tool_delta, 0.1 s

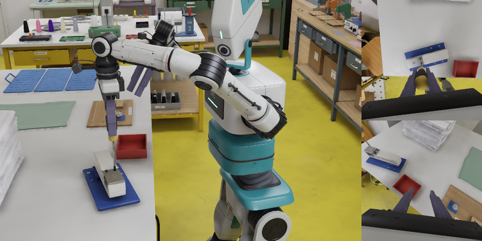R -184 590 1675, -46 84 -29, -53 0 85, 55. L -216 572 1278, -1 100 0, -25 -1 97, 29. Base. Camera 791, -1 39 92, 100 1 0

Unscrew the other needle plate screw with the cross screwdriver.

R500500500 L500500502500500442481 B500500500
